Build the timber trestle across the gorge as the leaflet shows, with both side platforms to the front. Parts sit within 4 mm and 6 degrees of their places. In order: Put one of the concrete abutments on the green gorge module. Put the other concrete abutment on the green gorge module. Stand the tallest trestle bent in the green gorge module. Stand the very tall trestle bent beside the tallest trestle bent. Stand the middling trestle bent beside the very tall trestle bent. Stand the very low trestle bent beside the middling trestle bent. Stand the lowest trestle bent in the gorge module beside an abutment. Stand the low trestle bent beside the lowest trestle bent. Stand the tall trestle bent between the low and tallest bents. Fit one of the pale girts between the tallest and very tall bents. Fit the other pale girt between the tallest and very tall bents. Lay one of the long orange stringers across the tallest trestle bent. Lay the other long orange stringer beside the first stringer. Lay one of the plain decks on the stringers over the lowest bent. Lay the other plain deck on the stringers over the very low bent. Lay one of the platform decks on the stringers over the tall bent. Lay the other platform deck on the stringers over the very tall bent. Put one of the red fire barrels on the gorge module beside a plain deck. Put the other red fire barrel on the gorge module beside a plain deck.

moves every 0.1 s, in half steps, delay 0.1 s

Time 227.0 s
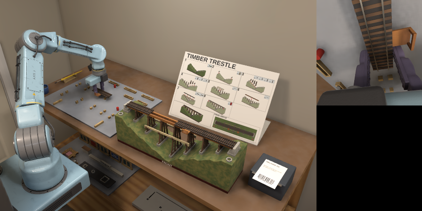C533 R424702596500600500437500422033e371616543

R545430440
R550436433498498498500
R555440430
R555444430
R555446430
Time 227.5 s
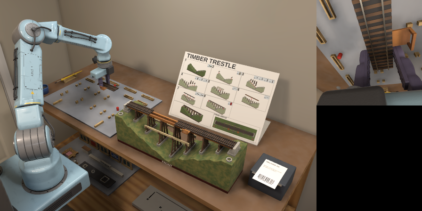C533 R435686581501600500438501421033e376605534

R555450428498498500500
R558452424
R558456424
R561460422498500498500e530472463
R561464421498498498500e529476467
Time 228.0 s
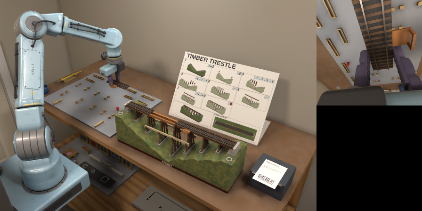C533 R451672560501600499439500421033e385593522

R561468421
R564474417
R564480417
R563484419498498500500
R564490415
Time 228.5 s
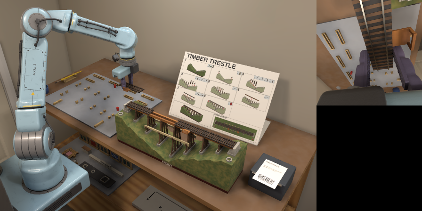C533 R470664536501600499440500420033e397587511

R564496417498498498500
R564500417
R566502415
R566506415e555510493
R561510419500498500500e554512495
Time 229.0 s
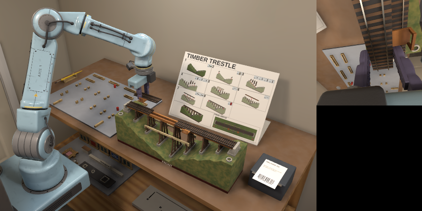C533 R486663515502600498441500419033e408586507

R556512426498498498500
R548516436
R528522465
R513524484
R503516496
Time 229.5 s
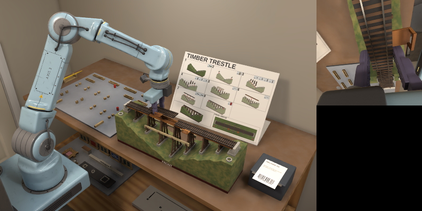C533 R499667498503600498442500419033e421589506

hold
hold
hold
R500504500
R500510498
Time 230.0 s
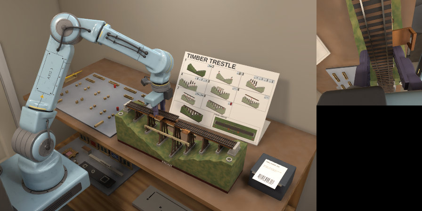C533 R500669497503600498442500419033e422590506

R500510498
R498506500
R498502502
R497500504
R498500502502500502500
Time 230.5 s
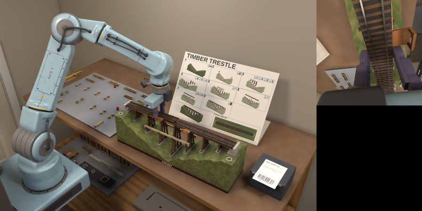C533 R499671497503600498442500419033e423590507

R500502500503500505500
R500504500505500505500
R500504500
R500506500502500502500
R502506500
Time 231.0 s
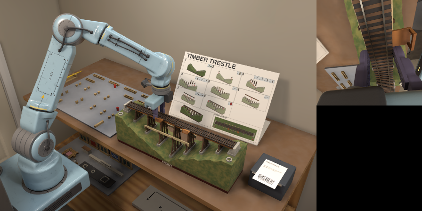C533 R499672497500600500442500419033e424591506

R502504500
hold
hold
R500502500500500500513
hold
R500500502
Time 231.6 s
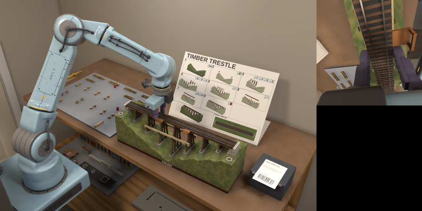C533 R500673497499600500442500419040e425591506

hold
hold
hold
R502500502
R501496506
R501474506
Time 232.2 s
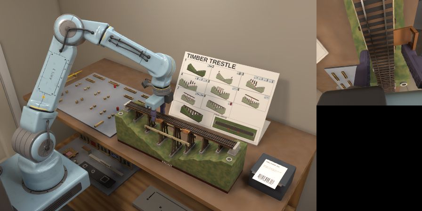C533 R500673498499600500442500419046e425591506

R497452504500500500478
R487446514500498500500
R473452531500496500500
R456460556500496500500
R441470572500496500500e440484502
